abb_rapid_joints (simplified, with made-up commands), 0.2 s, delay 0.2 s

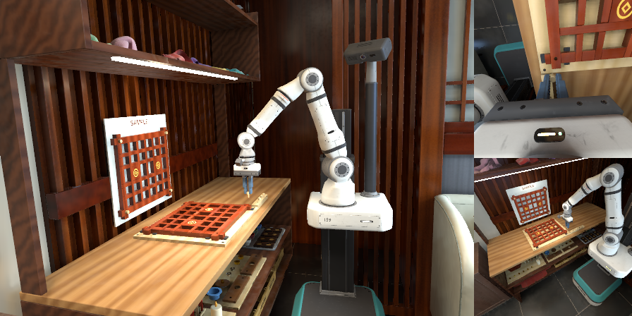R joints 71 12 125 0 44 -68, 188 -380 76, 0 0 -100, -5 -100 0, 11. Torso joints 401. Base. Camera 1615 -16 455, -95 -27 -15, -27 96 -5
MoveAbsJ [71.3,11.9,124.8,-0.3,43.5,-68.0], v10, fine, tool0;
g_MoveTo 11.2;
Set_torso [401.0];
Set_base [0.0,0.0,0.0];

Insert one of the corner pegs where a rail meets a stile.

MoveAbsJ [68.5,16.0,122.6,0.2,41.3,-65.6], v100, fine, tool0;
g_MoveTo 0.0;
Set_base [0.1,0.0,0.0];
